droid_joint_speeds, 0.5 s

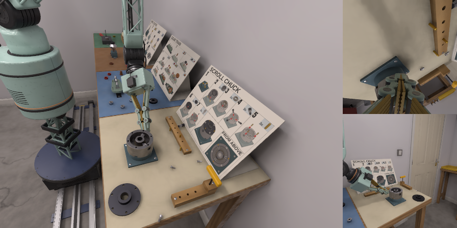R joints 88 52 129 -122 53 -138, -169 -722 934, -66 -44 -61, 10 -85 51, 0. Torso joints 220. Base. Camera -640 -919 1419, 77 15 -62, 27 -96 9

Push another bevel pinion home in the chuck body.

[-0.03, -0.02, 0.00, 0.05, -0.01, -0.02, 1.00, 0.000, 0.000, 0.000, 0.000]
